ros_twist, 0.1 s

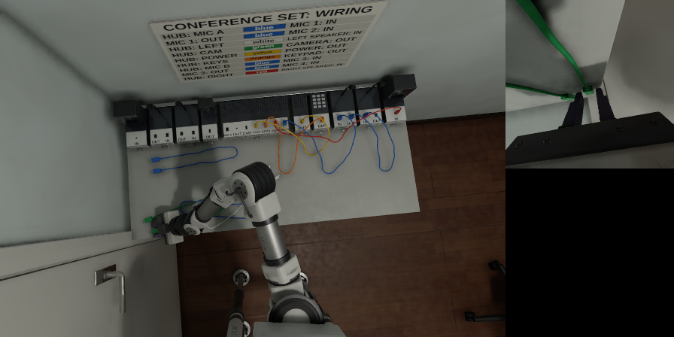R 419 464 20, -18 74 -64, -97 -23 0, 24. Base. Camera 489 109 1319, 13 1 -99, 4 -100 0

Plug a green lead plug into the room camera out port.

twist: {linear: {x: -0.003, y: 0.002, z: -0.008}, angular: {x: 0.00, y: 0.00, z: 0.00}}
gripper: {position: 0.024}
cmd_vel: {linear: {x: 0.000, y: 0.000}, angular: {z: 0.00}}
